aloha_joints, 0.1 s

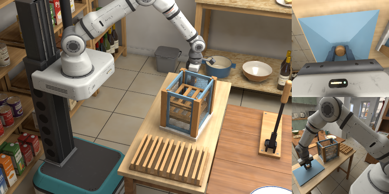R joints -31 52 90 0 38 25, 570 303 53, -1 0 -100, 10 -99 0, 32. Torso joints 538. Camera 1003 -1265 1122, -33 74 -59, 91 41 0
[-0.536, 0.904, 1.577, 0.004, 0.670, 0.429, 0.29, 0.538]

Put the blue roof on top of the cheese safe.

[-0.537, 0.847, 1.588, 0.004, 0.715, 0.422, 0.00, 0.538]
